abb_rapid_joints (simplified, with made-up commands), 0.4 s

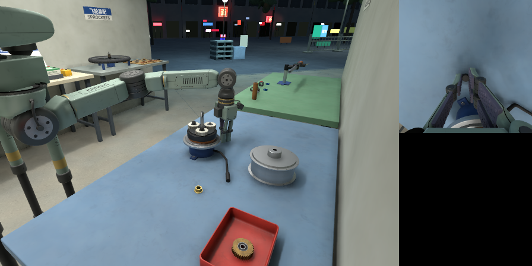R joints -71 98 90 65 83 94 -39, 732 390 823, 0 0 -100, 70 -72 0, 13. Torso joints 571. Base. Camera 851 -433 1234, -24 87 -43, 96 26 0
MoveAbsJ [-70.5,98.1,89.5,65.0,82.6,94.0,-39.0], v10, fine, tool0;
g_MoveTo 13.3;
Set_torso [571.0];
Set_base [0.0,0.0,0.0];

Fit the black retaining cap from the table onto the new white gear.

MoveAbsJ [-70.1,102.9,86.7,63.7,79.6,98.6,-38.9], v150, fine, tool0;
g_MoveTo 0.1;
